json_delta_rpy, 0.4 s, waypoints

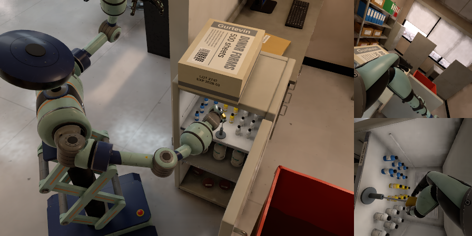R 770 -52 870, 74 9 -67, -7 100 6, 15, tips 15 26 124, 15 68 125, 6 43 69, -10 41 62. L 463 136 1420, -7 -92 -38, -100 8 -1, 96, tips 15 12 123, 21 -106 124, 4 -106 125, -13 -107 122. Camera 208 -994 2038, 21 64 -74, 95 -32 -1

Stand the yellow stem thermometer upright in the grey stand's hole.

{"right": {"position": {"x": 5.8, "y": 10.2, "z": -20.5}, "rotation": {"roll": -4.6, "pitch": 2.9, "yaw": -0.4}, "grip": 0.00, "thumb": {"thumb_x": 0.0, "thumb_y": 3.0, "thumb_z": -0.6}, "index": {"index_x": 0.3, "index_y": -3.1, "index_z": -0.6}, "middle": {"middle_x": 0.0, "middle_y": 0.1, "middle_z": 0.3}, "ring": {"ring_x": 0.0, "ring_y": 0.0, "ring_z": 0.1}}, "left": {"position": {"x": 0.3, "y": 0.4, "z": -0.2}, "rotation": {"roll": 0.0, "pitch": -0.1, "yaw": 0.0}}}
